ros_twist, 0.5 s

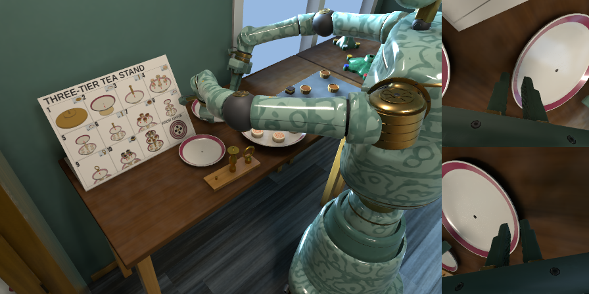R 645 -165 48, 6 41 -91, -16 -90 -41, 15. L 626 43 44, 14 -39 -91, 31 -85 42, 18. Base. Camera 119 848 752, 37 -64 -67, -87 -50 0

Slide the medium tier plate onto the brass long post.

right_twist: {linear: {x: 0.002, y: 0.003, z: -0.007}, angular: {x: 0.01, y: 0.00, z: -0.01}}
right_gripper: {position: 0.015}
left_twist: {linear: {x: -0.001, y: -0.001, z: -0.001}, angular: {x: 0.00, y: 0.00, z: 0.00}}
left_gripper: {position: 0.018}
cmd_vel: {linear: {x: 0.000, y: 0.000}, angular: {z: 0.000}}
